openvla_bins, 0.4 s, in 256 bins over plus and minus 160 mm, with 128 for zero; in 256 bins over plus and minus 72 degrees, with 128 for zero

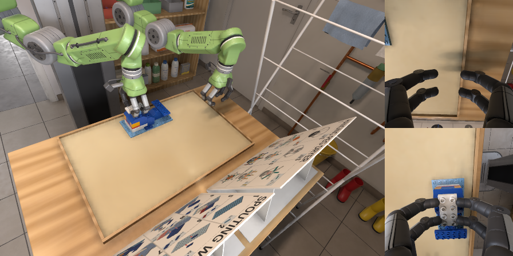R -212 -68 743, -15 69 71, -59 -64 49, 26, tips 19 -23 129, 18 19 129, -18 21 129, -18 -21 129. L 94 -113 853, -15 69 71, 77 -37 52, 37, tips 18 27 130, 18 -26 131, -18 -26 130, -18 26 130. Base. Camera 1448, 15 -68 -71

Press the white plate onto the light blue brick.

128 126 127 128 128 128 22 128 128 128 128 128 128 128 128 128 128 128 128 128 128 128 128 128 128 75 128 128 128 128 128 128 128 128 128 128 128 128 128 128 128
